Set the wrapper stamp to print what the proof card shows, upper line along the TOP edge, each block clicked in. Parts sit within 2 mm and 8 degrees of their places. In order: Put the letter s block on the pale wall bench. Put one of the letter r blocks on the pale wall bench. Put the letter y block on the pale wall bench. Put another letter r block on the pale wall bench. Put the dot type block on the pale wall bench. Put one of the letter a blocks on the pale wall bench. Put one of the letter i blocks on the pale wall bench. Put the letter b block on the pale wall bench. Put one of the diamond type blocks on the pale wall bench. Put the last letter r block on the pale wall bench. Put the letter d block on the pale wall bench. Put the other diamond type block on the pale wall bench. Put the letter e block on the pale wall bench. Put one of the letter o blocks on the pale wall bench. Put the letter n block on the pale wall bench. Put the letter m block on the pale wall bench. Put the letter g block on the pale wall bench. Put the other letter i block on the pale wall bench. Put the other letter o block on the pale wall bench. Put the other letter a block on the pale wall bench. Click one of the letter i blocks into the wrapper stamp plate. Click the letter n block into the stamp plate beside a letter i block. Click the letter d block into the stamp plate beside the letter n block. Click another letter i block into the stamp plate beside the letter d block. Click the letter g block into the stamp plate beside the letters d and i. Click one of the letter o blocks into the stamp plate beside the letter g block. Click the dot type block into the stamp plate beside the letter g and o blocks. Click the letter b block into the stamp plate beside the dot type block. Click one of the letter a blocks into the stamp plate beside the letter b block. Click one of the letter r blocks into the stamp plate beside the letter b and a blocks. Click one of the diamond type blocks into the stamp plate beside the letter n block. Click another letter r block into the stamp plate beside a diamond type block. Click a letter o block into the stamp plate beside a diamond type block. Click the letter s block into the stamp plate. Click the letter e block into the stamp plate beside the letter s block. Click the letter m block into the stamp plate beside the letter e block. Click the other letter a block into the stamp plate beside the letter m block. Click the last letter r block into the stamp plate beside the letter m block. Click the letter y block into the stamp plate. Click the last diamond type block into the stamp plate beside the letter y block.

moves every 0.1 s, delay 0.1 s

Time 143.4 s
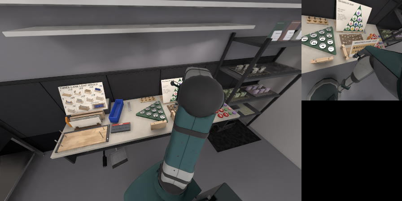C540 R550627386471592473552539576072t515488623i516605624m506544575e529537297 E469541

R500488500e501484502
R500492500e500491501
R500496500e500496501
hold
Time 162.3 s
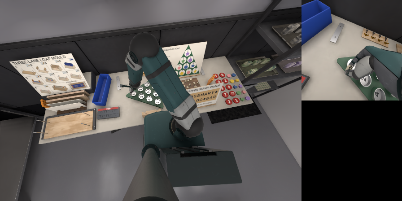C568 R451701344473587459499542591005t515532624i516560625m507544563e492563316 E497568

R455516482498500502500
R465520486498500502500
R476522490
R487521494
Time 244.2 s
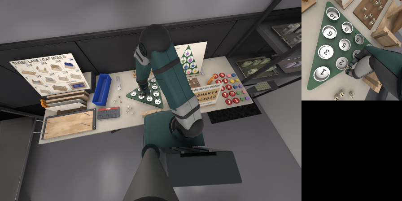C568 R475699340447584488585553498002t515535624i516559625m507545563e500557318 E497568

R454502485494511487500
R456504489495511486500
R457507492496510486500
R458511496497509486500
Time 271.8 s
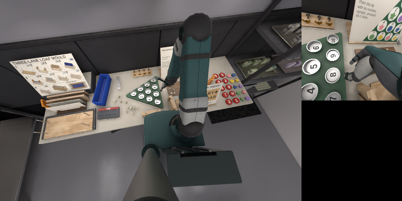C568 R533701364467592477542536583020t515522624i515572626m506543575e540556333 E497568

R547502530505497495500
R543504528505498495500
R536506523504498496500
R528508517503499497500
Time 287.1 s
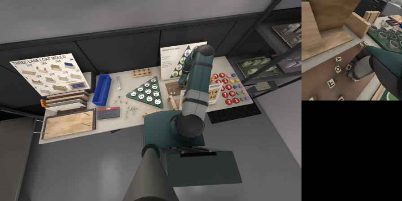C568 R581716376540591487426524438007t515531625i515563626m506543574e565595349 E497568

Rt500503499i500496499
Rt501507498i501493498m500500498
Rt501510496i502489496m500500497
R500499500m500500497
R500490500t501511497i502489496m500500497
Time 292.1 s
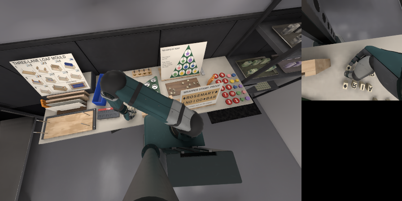C568 R465718305553574541463564433016t515523625i516564624m507544566e470577296 E497568

Rt500498500i498514501m500500506
Ri498515502m500500502
Ri498516502m500500502
R499496500i498517502m500500502
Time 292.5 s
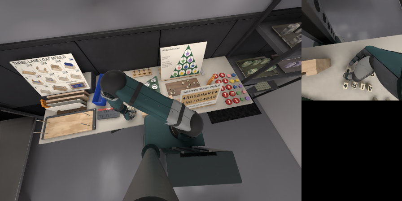C568 R465718305553574541463564433018t515522625i516566624m507544570e470577296 E497568

R499486499i498518502
R504477504500501500500i498515501m499500502
R512471513499502500500i500502500m499499503
R523473523498504500500i501492500
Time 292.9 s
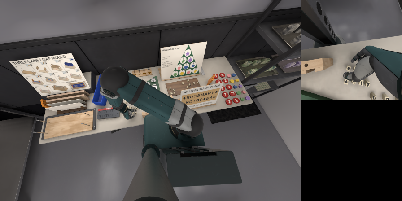C568 R468709307554574540462564433026t515522625i514583626m506544573e475569297 E497568

R532481530498506500500i501489500
R537489533498507500500
R540493532497507500500
R541494529497507500500
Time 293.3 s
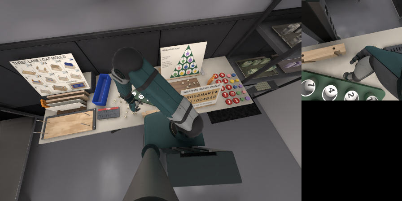C568 R484703322557576532455561435021t515522625i515573626m506543574e487563310 E497568

R542495528498508501500
R542497527498508501500
R543497526497508501500
R543497525497509501500
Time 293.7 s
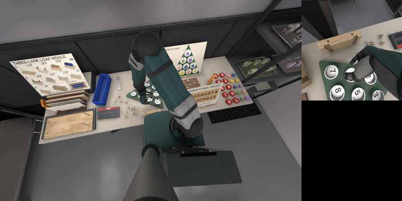C568 R504701334559578522446558439021t515522625i515572626m506543574e502560323 E497568

R543498524498509501500
R543498523498509501500
R544497523498509502500
R545498522498509502500
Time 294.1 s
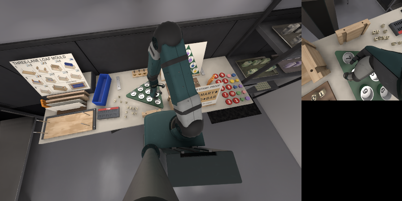C568 R527700346559580510436554445021t515522625i515572626m506543574e520560332 E497568

R545498522497509502500
R545498521497508502500
R546498520498508502500
R546498519498507502500
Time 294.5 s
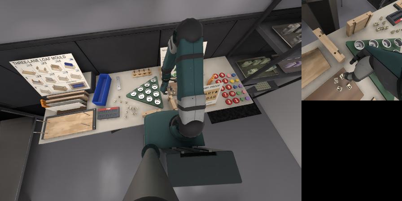C568 R546700354557582500428550451021t515522625i515572626m506543574e538562337 E497568

R546498519498506503500
R547499518498506503500
R548499517497506503500
R548499517497506503500
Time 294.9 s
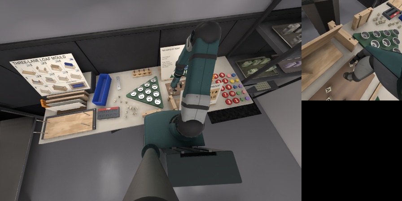C568 R568699361552585492422544456021t515522625i515572626m506543574e555566339 E497568

R548499516498505503500
R548500515498504504500
R548501515497504504500
R549502514497504504500
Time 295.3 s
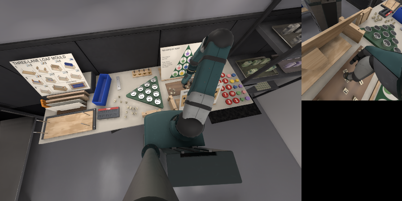C568 R593699368545588483415536460021t515522625i515572626m506543574e570574340 E497568

R549503513497503505500
R546505511497503505500
R541508510497503504500
R532510508498502503500
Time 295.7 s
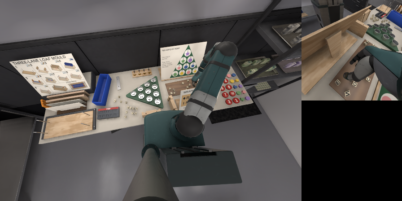C568 R611701372538590477412528463021t515522625i515572626m506543574e583588340 E497568

R523511506498502502500
R515511504499501502500
R508511503499500501500
R504510502
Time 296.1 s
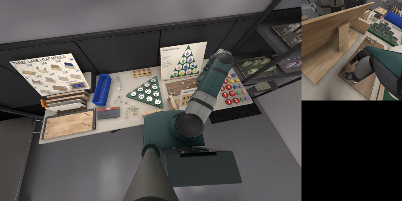C568 R619706374535590474410524463021t515522625i515572626m506543574e588600340 E497568

R501509502
R500506501
R500502500500500500500
hold
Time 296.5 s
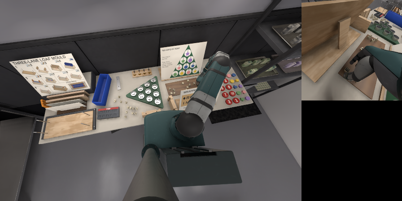C568 R620709374535590474410524464021t515522625i515572626m506543574e588603340 E497568

hold
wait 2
R500507500t500505500i500494500
R500514500
R500515500
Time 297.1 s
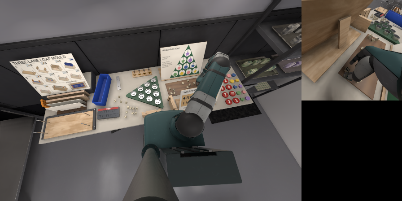C568 R620712374535590474410524464014t515526625i515568626m506543574e588606340 E497568

R500512500t500504499i500494499m500501499
R500509500t500501500i500499500m500501500
R500507500
R500504500
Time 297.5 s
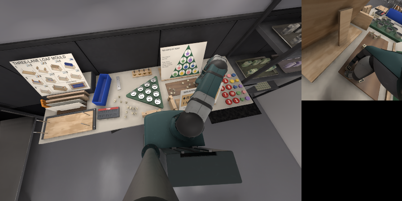C568 R620716374535590474410524464012t515528624i515566626m506544574e589610340 E497568

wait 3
Ri499500499
hold
hold
Ri500501500
Rt500506500i500497501
hold
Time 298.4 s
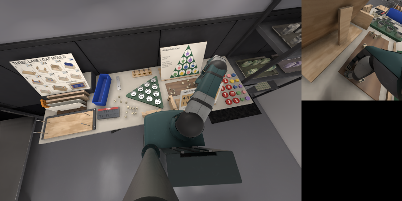C568 R620716374535590474410524464013t515527625i515566625m506544574e589611340 E497568

Ri500495500
Rt500505500i501493500
Rt500505500i501493500
Rt500501499i500498499
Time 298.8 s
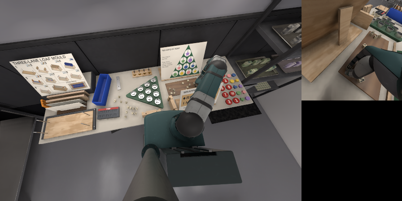C568 R620716374535590474410524464004t515533625i515561626m506544574e589611340 E497568

Rt501505498i501495498m500500499
Rt501509497i501492497m500500497
R500498500t501511497i501490497
R500488500i501490497m500500497
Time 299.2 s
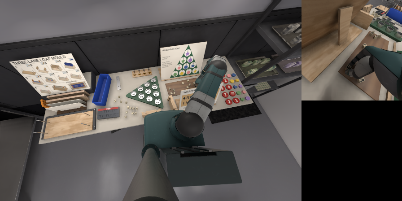C568 R620716374535590474410524464002t515534624i516560626m506544572e589610340 E497568

R497478500t501511497i502489497m500500497
R484474499501499498500t501510497m500500497
R469475499501499496500m500500497
R455482498501500494500
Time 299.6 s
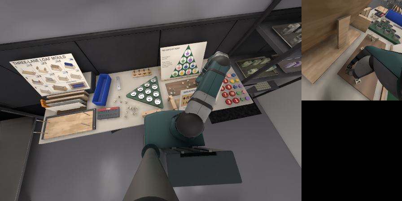C568 R615707374537590476411527463002t515535624i516559626m506544569e584595341 E497568

R448490497502500493500m500500497
R446495496502499493500
R446497495502498494500
R446499495503498494500i501489496m500500497
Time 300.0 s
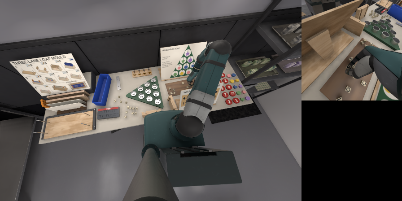C568 R589703372547586480415538463002t515535624i516559626m506545566e569580343 E497568

R447499496504498494500
R448498496504498494500
R448498495504498495500
R448499495504498495500
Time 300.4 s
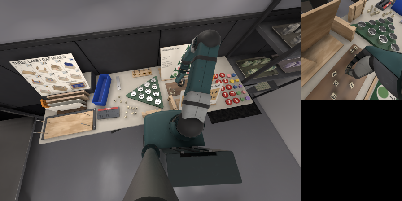C568 R567702371555583486420547463002t515535624i516559626m506545564e552572343 E497568

R449499496505498496500
R449498496506497497500
R448498496506497497500
R448498496506498497500
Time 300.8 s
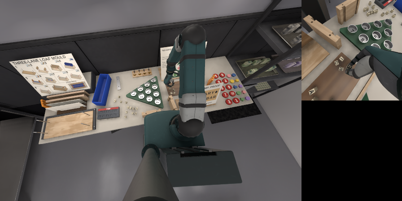C568 R540701369561579496425555465002t515535624i516559626m506545564e534568341 E497568

R449498496506498498500
R449498497506498499500
R448498497506499499500
R448498497506500500500
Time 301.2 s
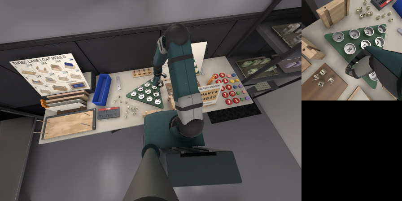C568 R519700367562578503427560467002t515535624i516559626m506545564e518566336 E497568

R448498496506500500500
R447498496506500501500
R447498497506501502500
R447499497506502502500
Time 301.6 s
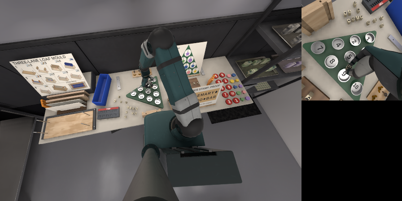C568 R495699365562578510426562473002t515535624i516559626m506545564e505566330 E497568

R447499496505503503500
R446499495505503503500
R446500495505503504500
R446502495505504504500
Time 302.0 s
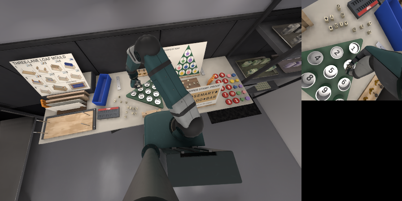C568 R468699362559580514422560482002t515535624i516559626m506545564e494569324 E497568

R446503495504505505500
R446505494504505505500
R446506494504506505500
R447510494503506505500
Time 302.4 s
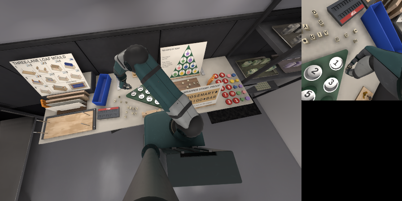C568 R447701359555582514418556490002t515535624i516559626m506545564e485576319 E497568

R450514494503506506500t503510497m500500499
R460519495502505505500
R471522496501503504500
R485522498
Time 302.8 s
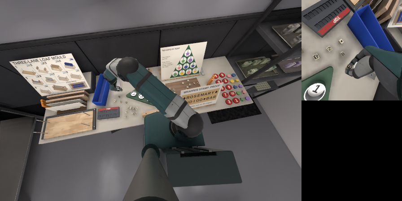C568 R427708357550586512414551499002t516535624i516559626m506545563e477589317 E497568

R495520499
R500516500
R501513500t500510497
R500509500
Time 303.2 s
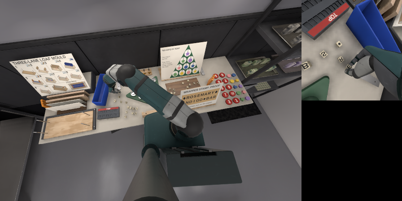C568 R425716356549586512413550499002t516535624i516559626m506545563e475595317 E497568

R500506500500500501500
R500503500
R501501500
R501501500500500500500
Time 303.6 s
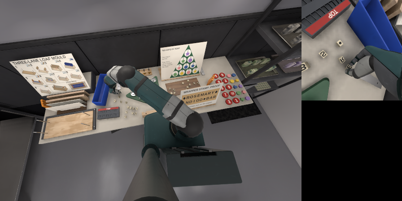C568 R424718356549586512413549499002t516535624i516559626m506545563e475596317 E497568

hold
hold
Rt501505499i501495499
Rt500501500i500500501
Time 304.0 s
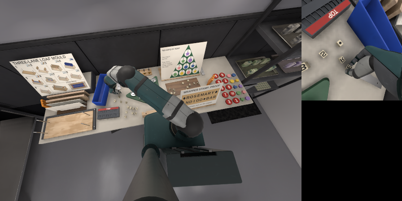C568 R425718356549586512413549500002t516534624i516559626m506545563e475596317 E497568

Rt500498500i500502500
Rt500496500i499504500
Rt500490500i499511499m500500502
Rt500487499i499514499m500497504
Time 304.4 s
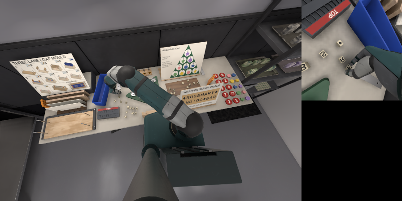C568 R425718356549586512413549499007t515531625i516561626m506545563e475596317 E497568

Rt500492500i500515499m500499507
Rt500497500i500514500m500500504
Ri500512500m500500503
Ri499512501m500500505
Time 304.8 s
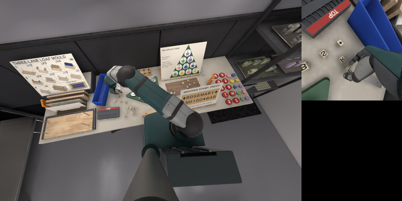C568 R425718356549586512413549500019t515522624i516569623m506543569e475596317 E497568

R499496500i499511502m500500505
R499486500i499511503
R506476501500502500500i499507502
R519469503500504501500i500496501
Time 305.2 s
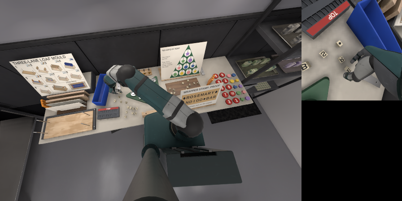C568 R425714356549586512413549500024t515522624i515580625m506543574e477590317 E497568

R532471505500506501500i500492500
R543478507501508501500i500492500
R550486509501510502500
R553491509501511502500
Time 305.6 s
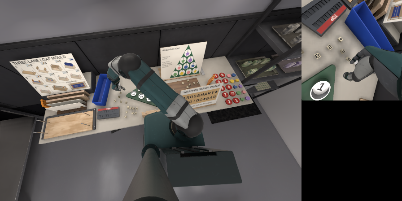C568 R443702359548588508412547512021t515522624i515573626m506543574e486574319 E497568

R554493510501510501500
R554495510501510501500
R554497510502510502500
R554498510502510502500
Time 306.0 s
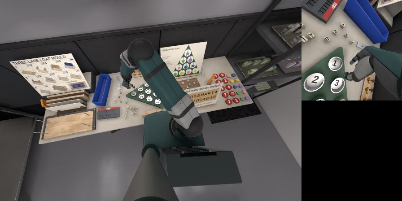C568 R463700363546589503414544525021t515522624i515572626m506543574e497565323 E497568

R555498510502511501500
R555499511502511501500
R555499511503511501500
R555499510503511501500
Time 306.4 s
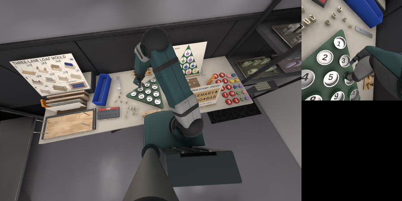C568 R489700367544590498419540542020t515522624i515572626m506543574e509560327 E497568

R555500510503511500500
R556500510503511500500
R556500510503511500500
R556500510504511500500
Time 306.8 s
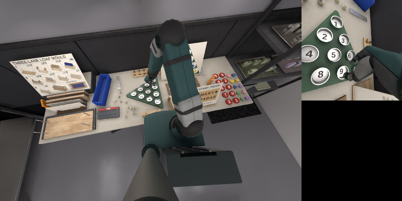C568 R509700371542590495426538556020t515522624i515572626m506543574e522558331 E497568

R556500510504512500500
R556501510503512499500
R556501510503511499500
R556500509504511499500
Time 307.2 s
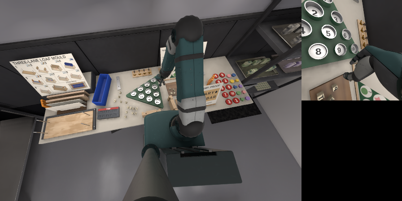C568 R535700376541591492439534571020t515522624i515572626m506543574e536558334 E497568

R556500508504511499500
R557501508504510498500
R557501508504510498500
R556501508504510498500
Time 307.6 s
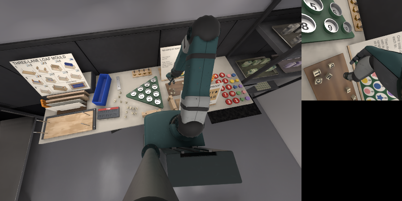C568 R555700379542590491450531581020t515522624i515572626m506543574e550559335 E497568

R556501508504509498500
R556501507503509497500
R556501507503509497500
R555503506504509497500
